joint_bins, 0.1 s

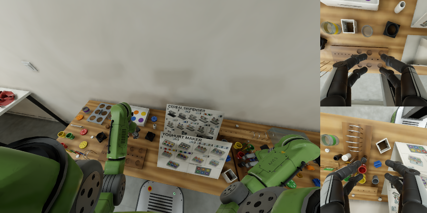R joints 49 -33 89 51 129 137 -17, 331 -478 215, 0 1 -100, -13 99 1, 54, tips 18 -35 147, 18 35 147, -18 35 147, -18 -35 147. L joints 9 -40 74 81 116 153 -164, 388 245 213, 0 0 -100, 0 -100 0, 29, tips 18 23 147, 18 -22 146, -18 -22 146, -18 22 146. Torso joints 813. Base. Camera 112 8 875, 63 10 -77, 16 -99 0

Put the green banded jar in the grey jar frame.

128 128 128 128 128 128 128 111 128 128 128 128 128 128 128 128 128 128 128 128 128 128 128 128 128 128 128 60 128 128 128 128 128 128 128 128 128 128 128 128 128 134 122 127
